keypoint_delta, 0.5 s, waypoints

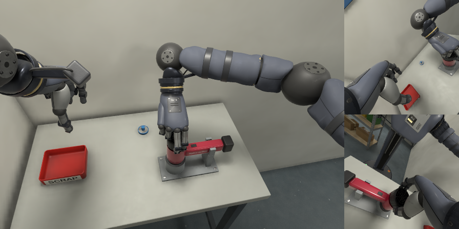R 34 499 374, -1 100 -1, 12 -1 -99, 50, tips 15 14 124, 24 79 125, 7 80 125, -10 43 56, -22 41 51. L -190 341 320, 0 100 0, -9 0 -100, 43, tips 15 -7 125, 15 -87 125, 6 -43 75, -10 -40 66, -22 -39 60. Base. Camera 658, 3 73 68, 100 -4 0

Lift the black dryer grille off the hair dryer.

R500489499502499489500501519t501526495i499488498m500487497r500500500l500500500 L501500500500500505499500496t500500500i500500500m500500499r500500500l500500499 B500500500
